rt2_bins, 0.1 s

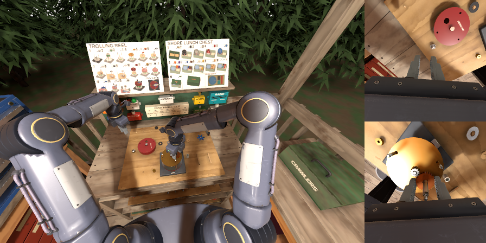R 414 -28 117, 0 0 -100, 77 -64 0, 39. L 565 263 184, 0 0 -100, -64 -77 0, 21. Base. Camera 55 -10 723, 71 -10 -70, -14 -99 0

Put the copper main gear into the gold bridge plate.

0 129 128 126 128 128 128 255 128 128 128 128 128 128 205 128 128 128
